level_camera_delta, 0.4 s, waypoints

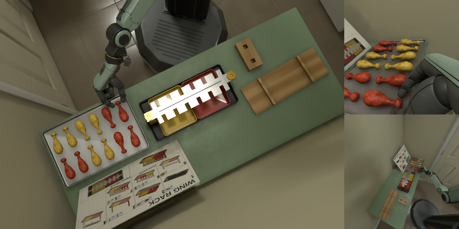R -232 1164 187, 32 72 -62, -90 2 -43, 13, tips 20 34 149, 21 79 150, 8 52 89, -13 49 80. Base. Camera 2028, -1 99 12, 100 1 0

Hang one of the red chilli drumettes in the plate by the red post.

R500500500500500499487t501517496i502483496m500499497r500500497 B500500500
